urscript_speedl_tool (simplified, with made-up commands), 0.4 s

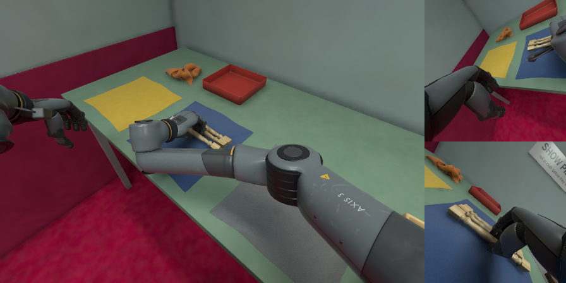R -65 469 507, 30 89 33, 54 -45 71, 15, tips 16 28 124, 25 60 125, 6 59 124, -14 58 121. L -358 354 370, 0 100 4, 2 4 -100, 44, tips 17 -17 123, 26 -77 124, 6 -77 125, -15 -77 121. Base. Head 3 46. Camera 495, 0 72 70, 100 0 0

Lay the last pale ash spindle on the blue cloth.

right: speedl(in_tool([-0.001, 0.007, 0.005, 0.00, 0.00, 0.00]), a=5)
right: rq_move(253)
right: set_thumb([0.000, 0.000, 0.000])
right: set_index([0.000, 0.000, 0.000])
right: set_middle([0.000, 0.000, 0.000])
right: set_ring([0.000, 0.000, 0.000])
left: speedl(in_tool([0.000, 0.000, 0.000, 0.00, 0.00, 0.00]), a=5)
left: rq_move(139)
left: set_thumb([0.000, 0.000, 0.000])
left: set_index([0.000, 0.000, 0.000])
left: set_middle([0.000, 0.000, 0.000])
left: set_ring([0.000, 0.000, 0.000])
set_base([0.000, 0.000, 0.000])
set_head([0.00, 0.00])
